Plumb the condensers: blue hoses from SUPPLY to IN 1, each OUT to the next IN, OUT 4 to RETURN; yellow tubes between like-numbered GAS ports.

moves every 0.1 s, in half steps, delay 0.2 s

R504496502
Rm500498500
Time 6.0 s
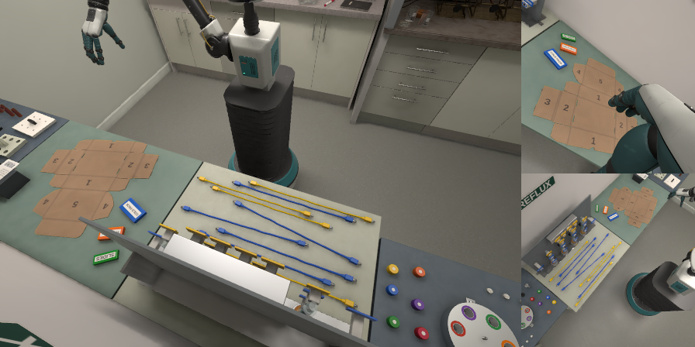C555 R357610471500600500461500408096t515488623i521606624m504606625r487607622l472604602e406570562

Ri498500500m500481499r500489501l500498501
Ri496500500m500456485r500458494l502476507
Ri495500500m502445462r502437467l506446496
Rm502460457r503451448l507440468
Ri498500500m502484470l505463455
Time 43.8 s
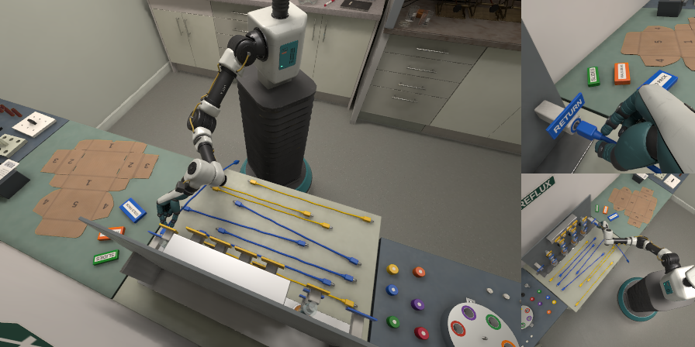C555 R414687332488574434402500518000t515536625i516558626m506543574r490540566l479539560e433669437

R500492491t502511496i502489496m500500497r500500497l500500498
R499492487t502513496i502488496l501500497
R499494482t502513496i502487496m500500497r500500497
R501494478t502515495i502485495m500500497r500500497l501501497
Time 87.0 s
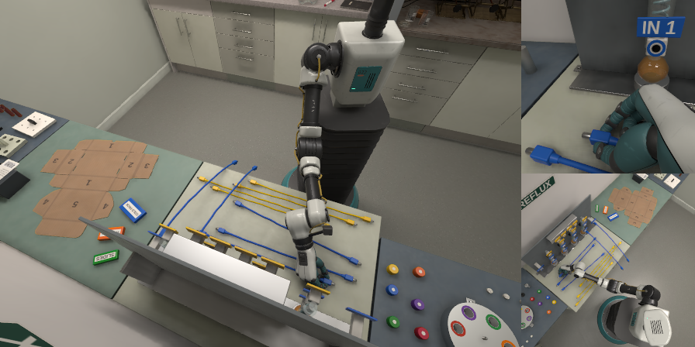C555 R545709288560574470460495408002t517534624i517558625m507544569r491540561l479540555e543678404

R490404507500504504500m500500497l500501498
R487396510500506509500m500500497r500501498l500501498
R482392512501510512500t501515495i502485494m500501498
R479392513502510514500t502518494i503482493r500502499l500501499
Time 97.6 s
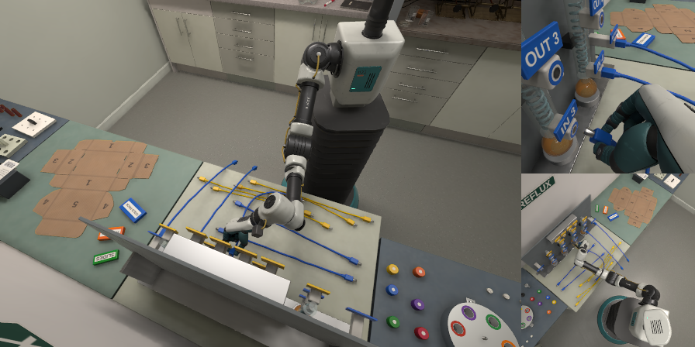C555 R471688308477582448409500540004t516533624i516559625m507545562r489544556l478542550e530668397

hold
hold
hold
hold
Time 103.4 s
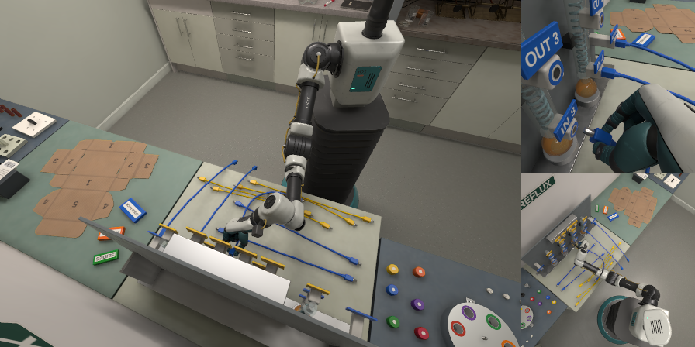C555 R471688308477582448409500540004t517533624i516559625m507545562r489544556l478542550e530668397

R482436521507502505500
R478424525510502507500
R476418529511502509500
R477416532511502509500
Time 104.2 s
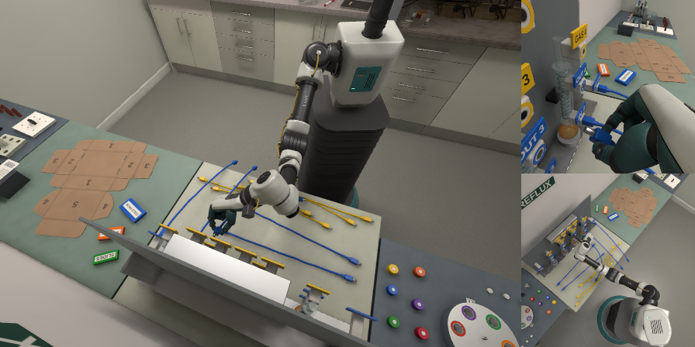C555 R462661318468585458410486542004t518533624i516559625m507545562r489544556l478542550e525662395

R499416541510502511500
R503418543510502511500
R507420543510500511500
R509420543509500510500
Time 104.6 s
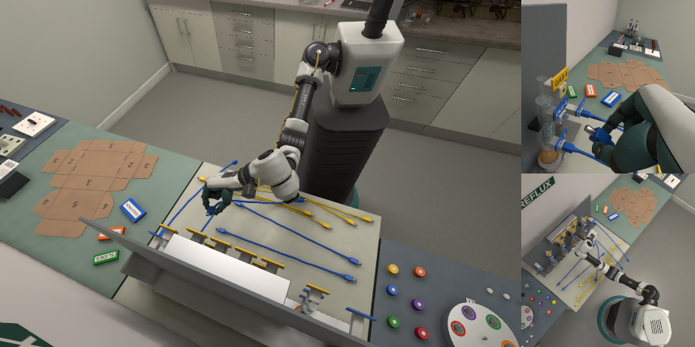C555 R461644326461585465412476541004t518534624i516559625m507545562r489544556l478542550e523659393

R514420543509502510500
R517420545508502512500t498512496
R522420545508502512500
R525420542507502510500
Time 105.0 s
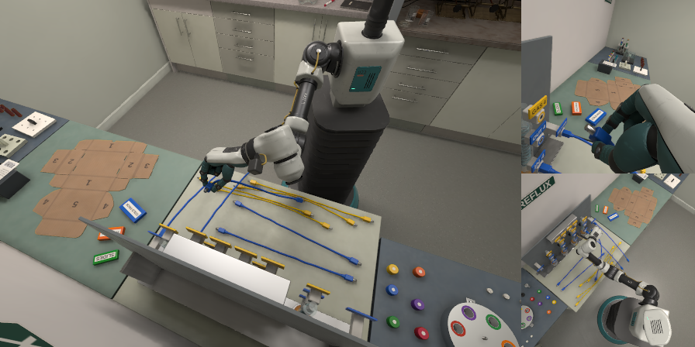C555 R462628335454584471414467539003t519534624i516559625m507545562r489544556l478542550e523655391

R528422541507502510500
R530422542506502511500
R532422541504502511500
R535424540502500510500
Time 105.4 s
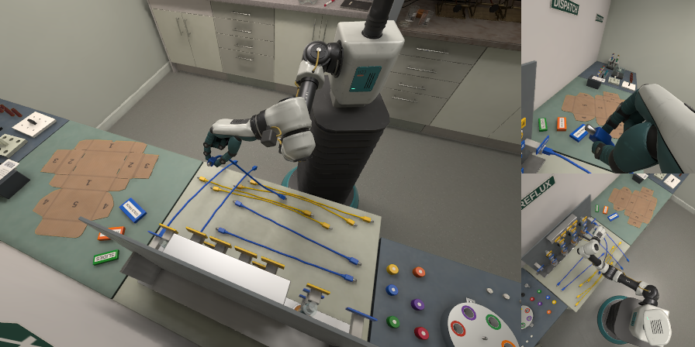C555 R467612344447581476418458539003t518534624i516559625m507545562r489544556l478542550e525650388

R538426538502500510500
R540426539502500510500
R543434541500498509500t499513496i503484494
R545446542499498508500t499512497i503486495
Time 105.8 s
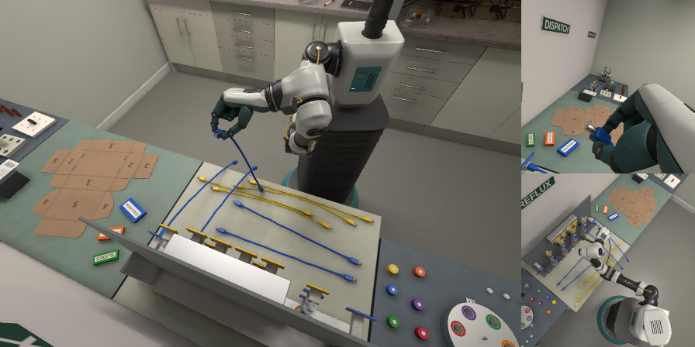C555 R474596353441578478421451538003t518534624i516559625m507545562r489544556l478542550e529644384

R536464533
R524480524499498502500t499512496i502486495
R511492514499498502500
R505496504
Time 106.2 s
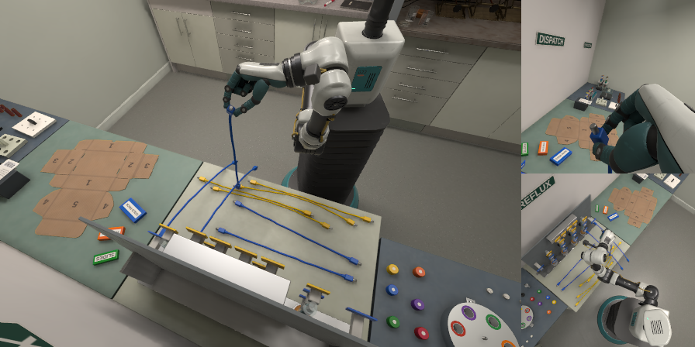C555 R482586360438575477423448537004t517533625i517559625m507545562r489544556l478542550e536639381

Rt501516495i502484494
Rt502519493i503481492
Rt502522492i504479491
Rt502525490i505476489
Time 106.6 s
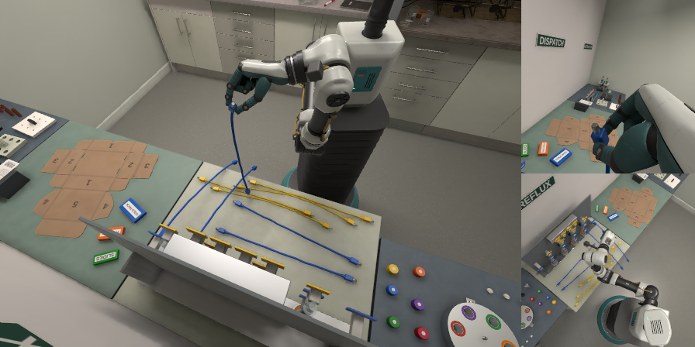C555 R482586361438575476423448537004t517533624i516559625m507545562r489544556l478542550e537639381

R503496503t502527489i505473487
Rt502528488i505472486
hold
hold
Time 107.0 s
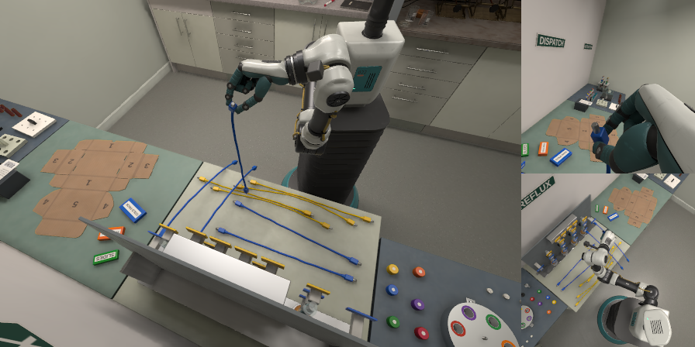C555 R483586361438575476423448537003t518534624i516558625m507545562r489544556l478542550e537639381

hold
hold
hold
hold
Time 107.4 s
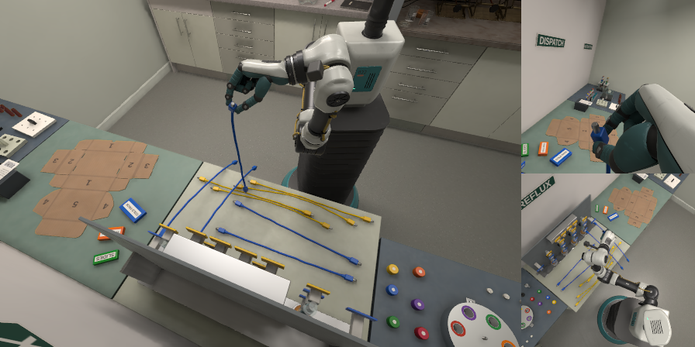C555 R483586361438575476423448537003t518534624i516558625m507545562r489544556l478542550e537639381

hold
hold
hold
hold
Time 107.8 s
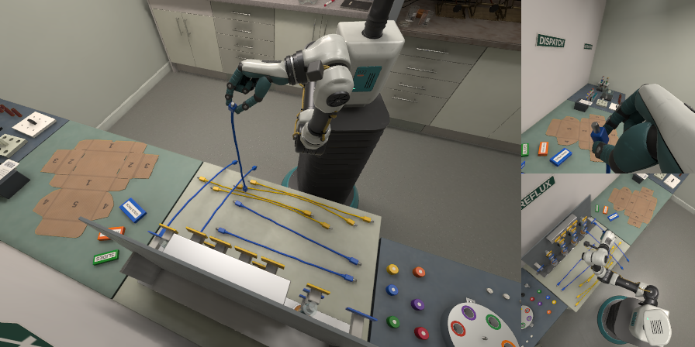C555 R483586361438575476423448537003t518534624i516558625m507545562r489544556l478542550e537639381

hold
hold
hold
hold
hold
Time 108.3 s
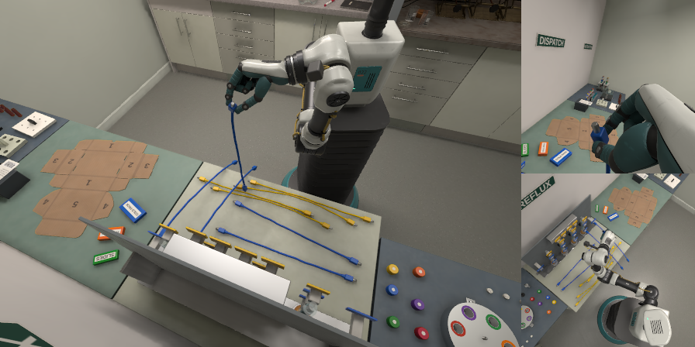C555 R483586361438575476423448537003t519534624i516558625m507545562r489544556l478542550e537639381

hold
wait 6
Rt499528488
hold
hold
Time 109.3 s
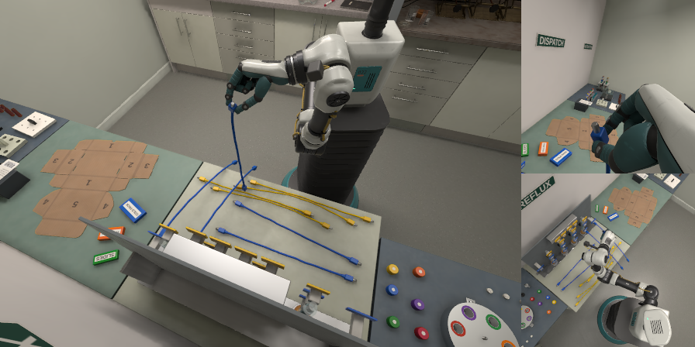C555 R483586361438575476423448537003t519534624i516558625m507545562r489544556l478542550e537639381

hold
hold
hold
hold
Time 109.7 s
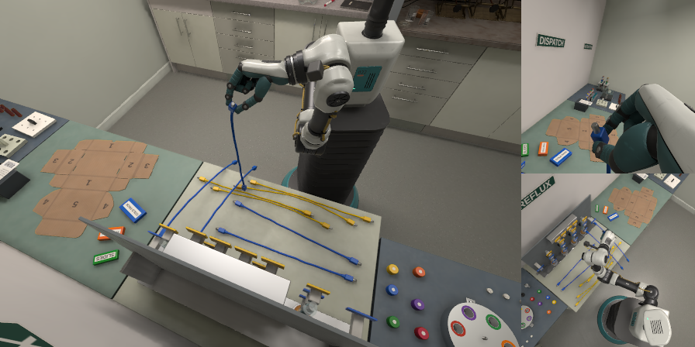C555 R483586361438575476423448537003t518534624i516559625m507545562r489544556l478542550e537639381

hold
hold
hold
hold
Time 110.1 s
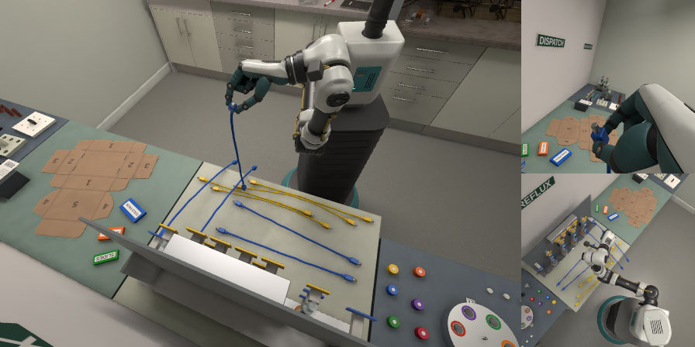C555 R483586361438575476423448537003t518534624i516559625m507545562r489544556l478542550e537639381

hold
hold
hold
hold
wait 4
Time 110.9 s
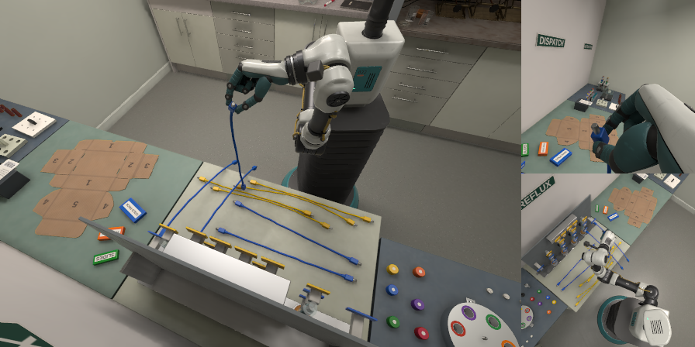C555 R483586361438575476423448537003t518534624i516559625m507545562r489544556l478542550e537639381

hold
hold
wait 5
R518488514500504500500
R531480529502506501500
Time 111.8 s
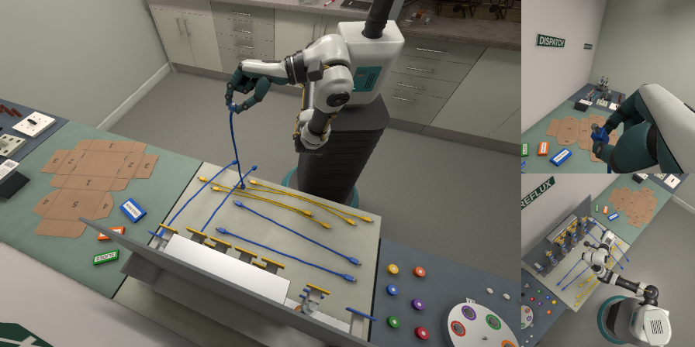C555 R483586361438575476423448537003t518534624i516559625m507545562r489544556l478542550e537639381

R544476539502508501500
R550476544502510501500
R552480545502512501500
R552486545502512501500
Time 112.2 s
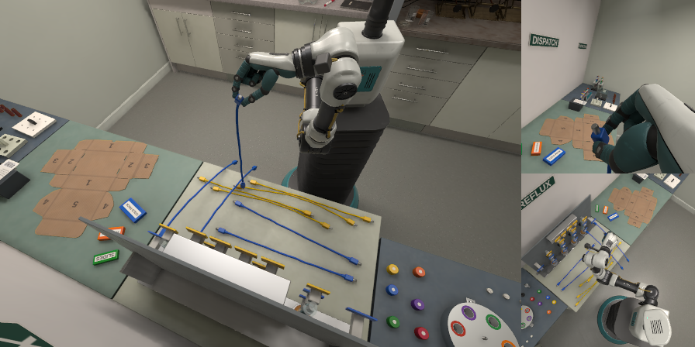C555 R488583365437575479425447539003t518534624i516559625m507545562r489544556l478542550e541637380

R552494547503512499500
R552502547503512499500
R551514542503514499500
R548526539501514498500
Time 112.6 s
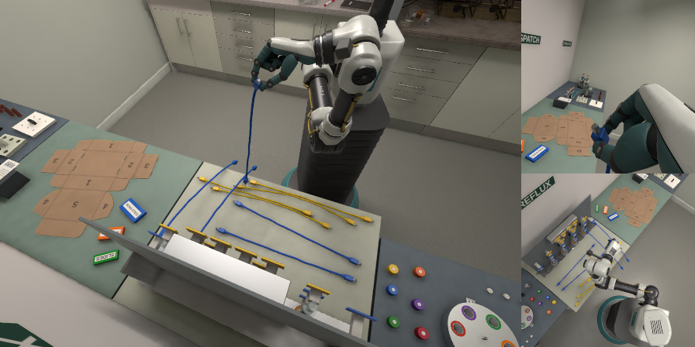C555 R499581375435575485428447545003t518534624i516559625m507545562r489544556l478542550e549635380

R542540534499512497500
R534550526499510497500
R525558518
R515562511501504498500
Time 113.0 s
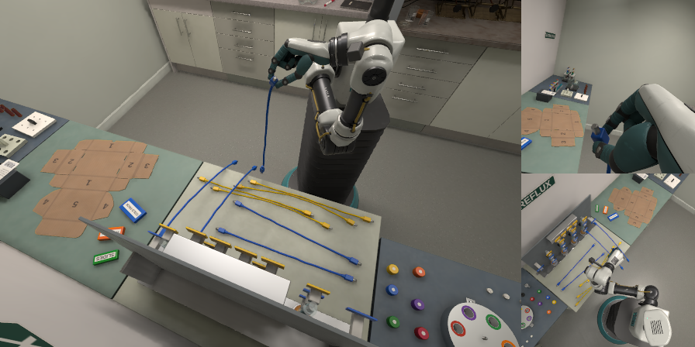C555 R508587383435576491432448551003t518534624i516559625m507545562r489544556l478542550e558641381

R505562502
R498564495
R491564485500498500500
R485562474497494501500
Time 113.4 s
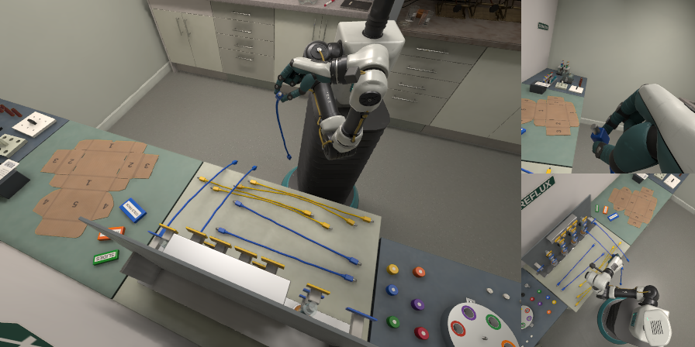C555 R511600386436576494433448554003t518534624i516559625m507545562r489544556l478542550e563654387

R478558460496490500500
R472556448496488500500
R469550441494488499500
R469546436490488498500
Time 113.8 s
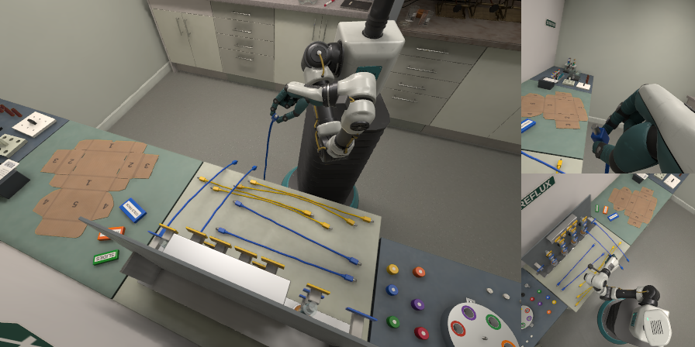C555 R508615379436576490431449552003t518534624i516559625m507545562r489544556l478542550e561666394

R469544436488486497500
R470544434489486495500
R468542433489488495500
R468542433488490493500
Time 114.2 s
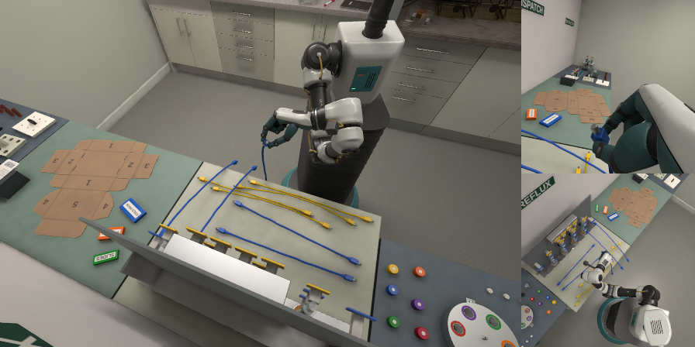C555 R500626365438576479426453548003t518534624i516559625m507545562r489544556l478542550e555672398

R467544435489490491500t499527488i506471485
R468546438489492491500
R468550440489492491500
R469550442490492489500
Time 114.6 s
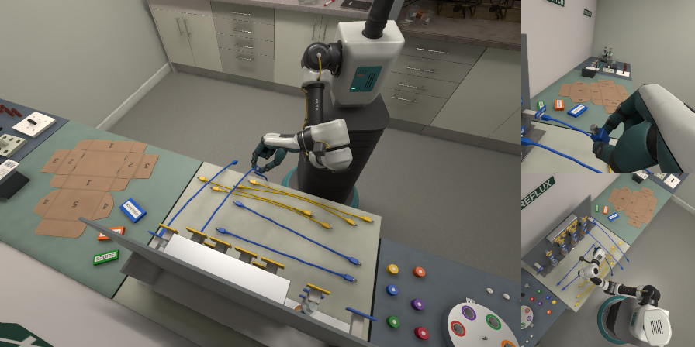C555 R493636350444577469420461546003t518534624i516559625m507545562r489544556l478542550e548674399

R470554445489492486500
R469558447489494486500
R470560450490494487500
R471562452490494487500
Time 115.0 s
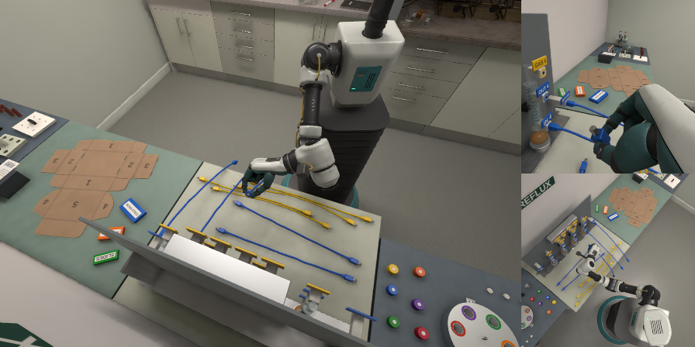C555 R486648336453579460415471544003t516534624i516559625m507545562r489544556l478542550e541674400

R472566455490494487500
R472570455490494487500
R475568458490494487500
R478568462490494487500t503528488
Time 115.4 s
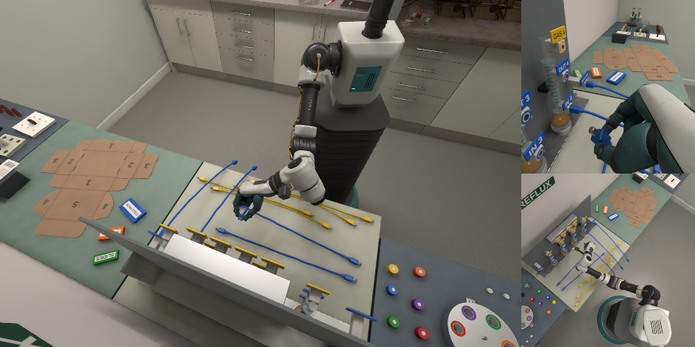C555 R479663325463580453411483542003t515534624i516559625m507545562r489544556l478542550e536675401

R478568466490496487500
R480562471491496490500
R487542479492496492500
R492524488495498496500
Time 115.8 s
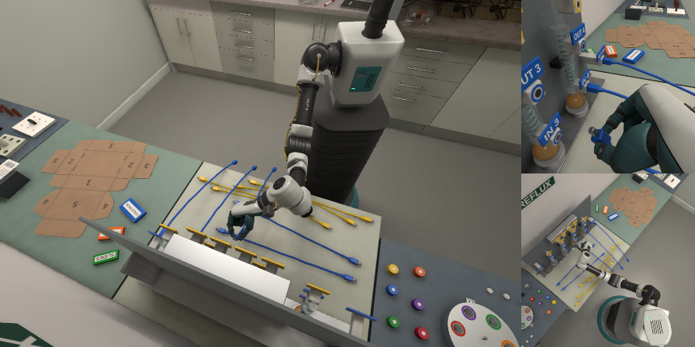C555 R474679316473580446408495539003t516534624i516558625m507545562r489544556l478542550e531675402

R497506497
R502498501
R504496502500500500500
hold
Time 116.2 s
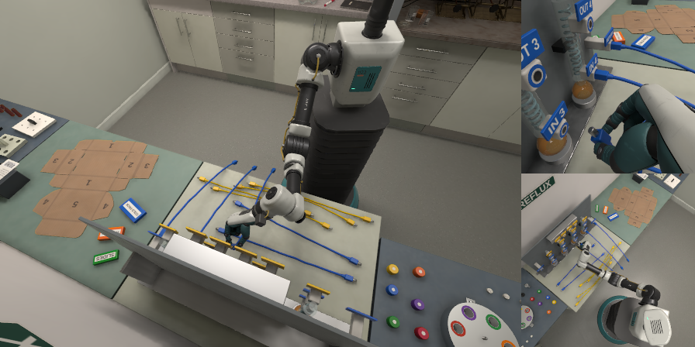C555 R472686312477579443408500538003t516534624i516558625m507545562r489544556l478542550e530674403

hold
R501494503
hold
hold
hold
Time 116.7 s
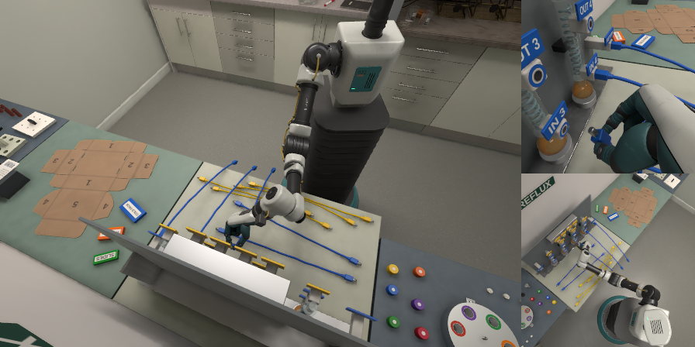C555 R472686312477579443408500538003t516534624i516558625m507545562r489544556l478542550e530674403

Rt504528488i506472486
R502498501
R499508493500500500500
R495518487503500499500
R494524484505500498500
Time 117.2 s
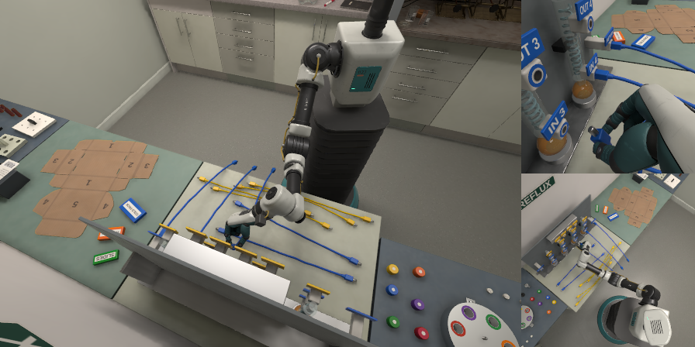C555 R472687312477579443408500538003t517534624i516558625m507545562r489544556l478542550e530674403

R493526482
R493526482503500499500
R493526482503500497500
R493522482503498497500
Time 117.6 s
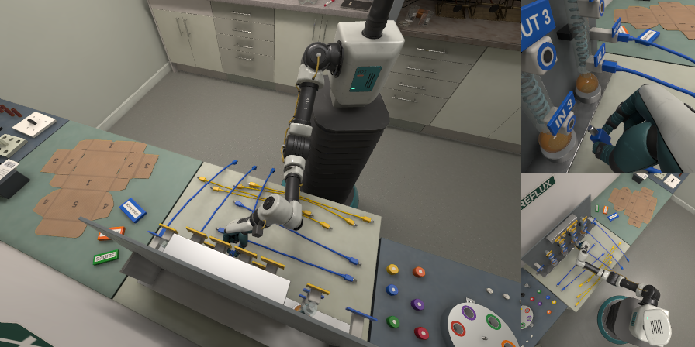C555 R470693308478581446408500538003t518534624i516558625m507545562r489544556l478542550e530671399

R491518481503498499500t501525490i505475488
R491508481502500501500t500517494i503483493
R494498480t500514496i503486495
R497490488t500517494i503483493
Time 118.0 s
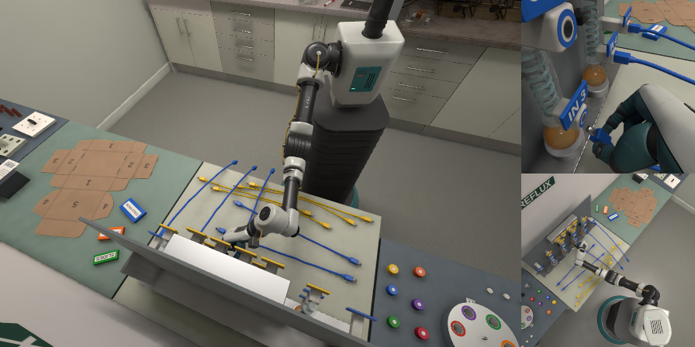C555 R468698303479583448407500537003t518534624i516558625m507545562r489544556l478542550e530665395

R501486498t501521493i503480492
R504482506t502524491i504477490
R504480511t503526489i505475488
R506482511t503529488i506472486
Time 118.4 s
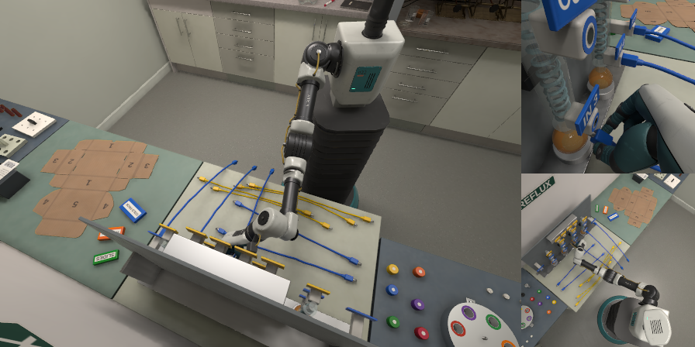C555 R467697301479583448407500538003t517533624i516558625m507545562r489544556l478542550e530659391

R506482511
R505482509
R504478506
R504476506
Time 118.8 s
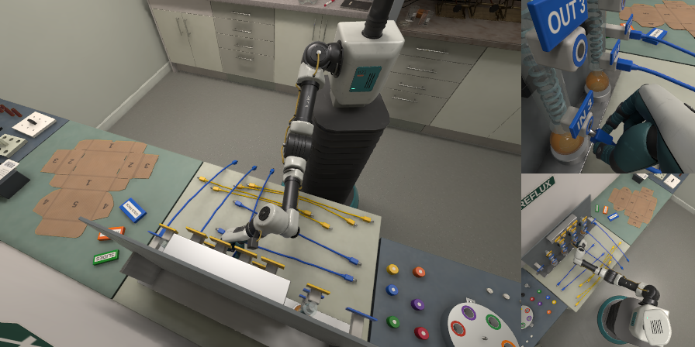C555 R468694302479583448407500538003t517534624i516558625m507545562r489544556l478542550e530662393

R505476509497500501500
R508486517
R510494522t506528487
R509494524
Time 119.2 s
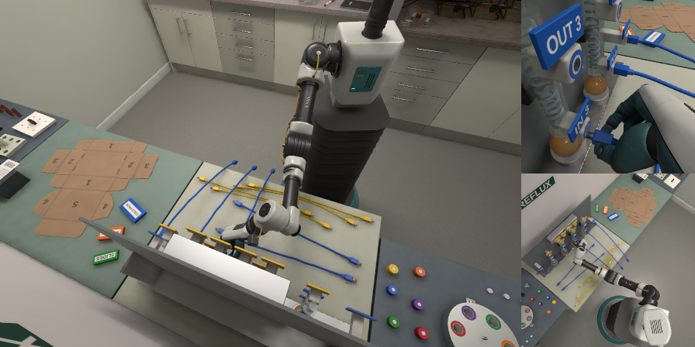C555 R468691304479583448407500538003t515534624i516558625m507545562r489544556l478542550e530664394

R509488519
R508482512
R504480506t501527488
R503482503
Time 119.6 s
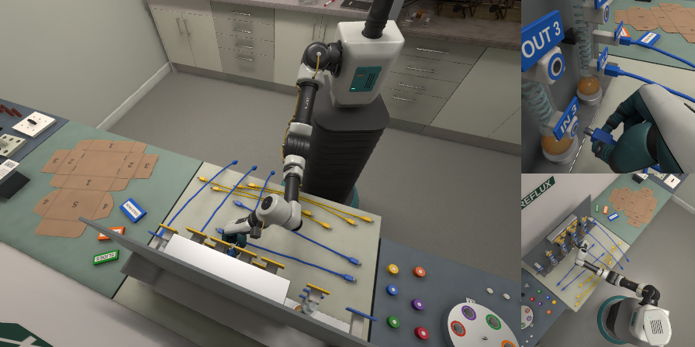C555 R470690308479582448407500538002t520535624i516559625m507545562r489544556l478542550e530668397

hold
hold
hold
hold
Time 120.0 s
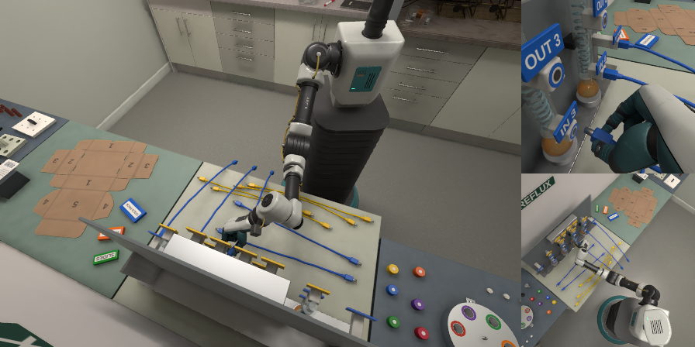C555 R470687308479583448407500538002t520534624i516559625m507545562r489544556l478542550e529668398

Rt499527488
hold
hold
hold
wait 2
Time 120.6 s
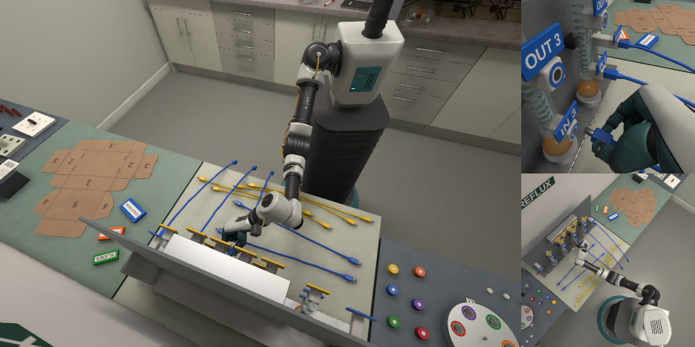C555 R470688308479583448407500538002t519535624i516559625m507545562r489544556l478542550e529668398

hold
hold
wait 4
Rt499527488i506471485
hold
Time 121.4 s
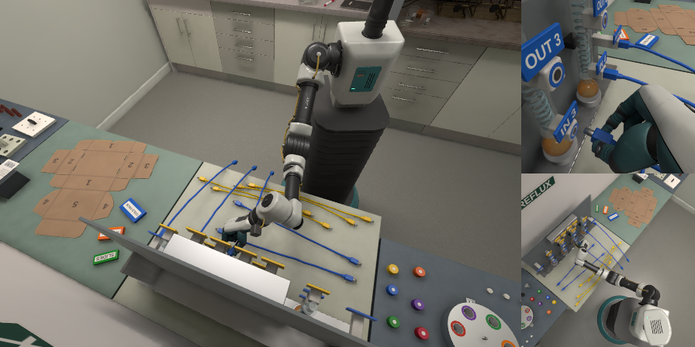C555 R470688308479583448407500538002t519534624i516559625m507545562r489544556l478542550e529668398

hold
hold
hold
hold
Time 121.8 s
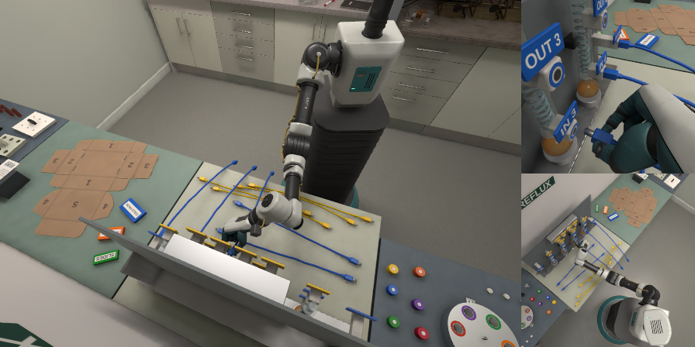C555 R470688308479583448407500538002t518534624i516559625m507545562r489544556l478542550e529668398

hold
hold
hold
hold
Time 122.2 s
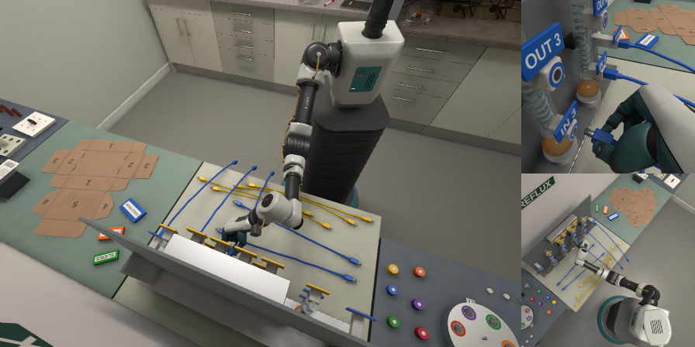C555 R470688308479583448407500538002t518534624i516559625m507545562r489544556l478542550e529668398

hold
hold
hold
hold
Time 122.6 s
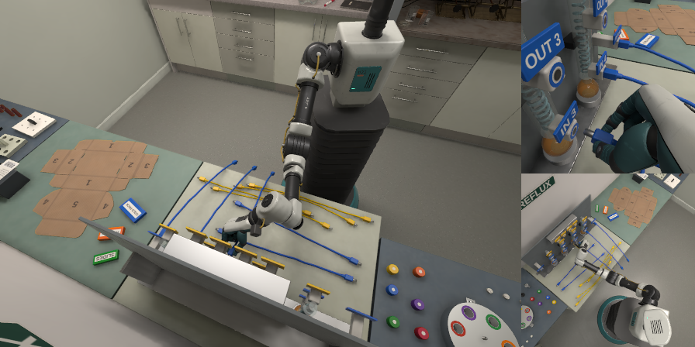C555 R470688308479583448407500538002t518534624i516559625m507545562r489544556l478542550e529668398

hold
hold
hold
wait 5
Rt499527488
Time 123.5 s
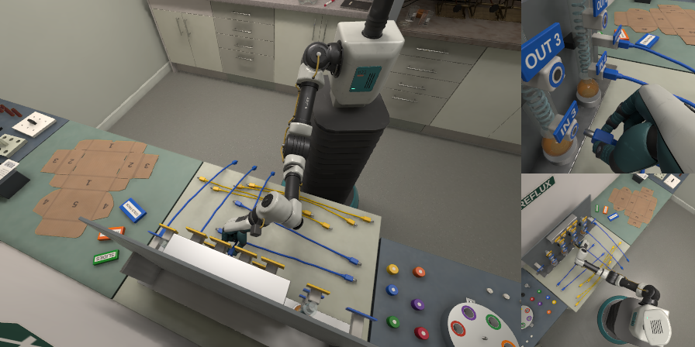C555 R470688308479583448407500538002t518534624i516559625m507545562r489544556l478542550e529668398

hold
hold
hold
hold
hold
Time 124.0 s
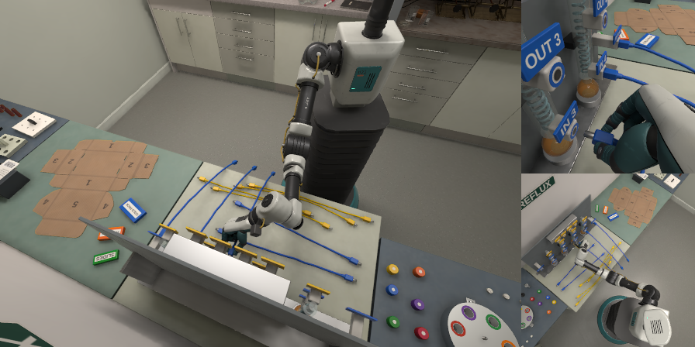C555 R470688308479583448407500538003t516534624i516558625m507545562r489544556l478542550e529668398

Rt503528488
hold
hold
hold
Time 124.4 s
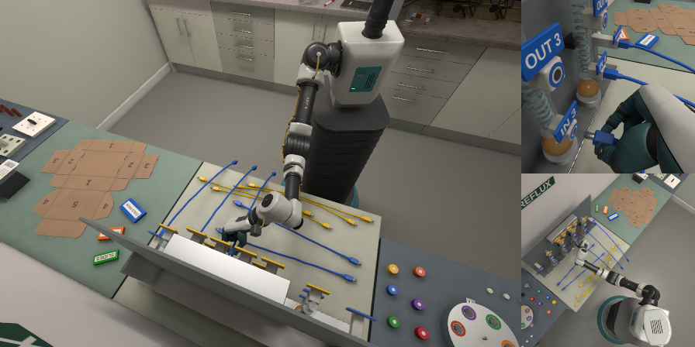C555 R470688308479583448407500538003t515534624i516558625m507545562r489544556l478542550e529668398

hold
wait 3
Rt504528488
hold
hold
